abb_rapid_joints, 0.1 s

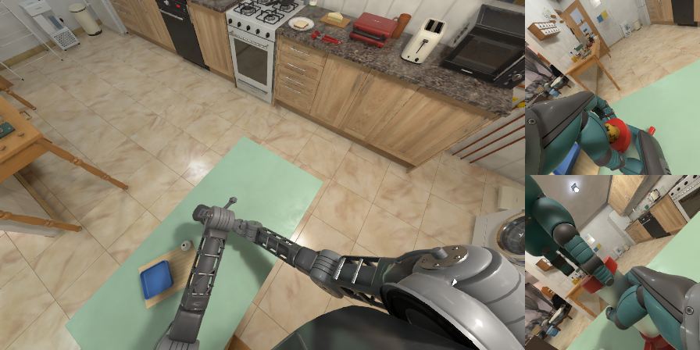R joints 3 -8 -23 52 139 -26 -68, 479 112 919, 19 96 -20, 98 -19 0, 0, tips 16 41 121, 21 59 122, 5 49 123, -12 56 119. L joints 12 7 -44 95 -23 -92 77, 477 73 989, -1 1 -100, -81 -59 0, 57, tips 14 -7 124, 24 -78 125, 6 -79 125, -11 -43 56. Torso joints 596. Base. Camera 214 -32 1740, 38 -23 -90, -51 -86 0
T_ROB_R: MoveAbsJ [3.4,-8.0,-22.8,52.3,138.7,-25.7,-67.7], vmax, fine, tool0;
T_ROB_R: g_MoveTo 0.0;
T_ROB_R: Set_thumb [16.0,41.1,120.8];
T_ROB_R: Set_index [20.5,59.3,121.7];
T_ROB_R: Set_middle [4.7,49.2,122.7];
T_ROB_R: Set_ring [-11.8,56.4,118.6];
T_ROB_L: MoveAbsJ [12.2,6.7,-43.8,95.2,-23.2,-92.5,76.9], vmax, fine, tool0;
T_ROB_L: g_MoveTo 56.8;
T_ROB_L: Set_thumb [14.3,-6.6,124.3];
T_ROB_L: Set_index [24.5,-78.1,125.3];
T_ROB_L: Set_middle [6.1,-78.8,124.9];
T_ROB_L: Set_ring [-10.8,-42.8,55.9];
Set_torso [596.5];
Set_base [0.0,0.0,0.0];

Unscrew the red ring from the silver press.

T_ROB_R: MoveAbsJ [3.3,-7.8,-23.2,52.8,138.5,-25.2,-67.3], vmax, fine, tool0;
T_ROB_R: Set_thumb [18.3,65.0,110.0];
T_ROB_R: Set_index [20.8,50.7,119.3];
T_ROB_R: Set_middle [5.0,44.2,121.0];
T_ROB_R: Set_ring [-12.1,53.8,118.3];
T_ROB_L: MoveAbsJ [13.9,17.5,-48.0,101.4,-10.4,-79.8,61.5], vmax, fine, tool0;
T_ROB_L: g_MoveTo 73.7;
T_ROB_L: Set_thumb [14.3,-1.1,123.8];
T_ROB_L: Set_index [24.0,-90.5,125.3];
T_ROB_L: Set_middle [6.1,-89.5,124.9];
T_ROB_L: Set_ring [-10.8,-41.8,59.9];
Set_base [0.1,-0.1,0.0];
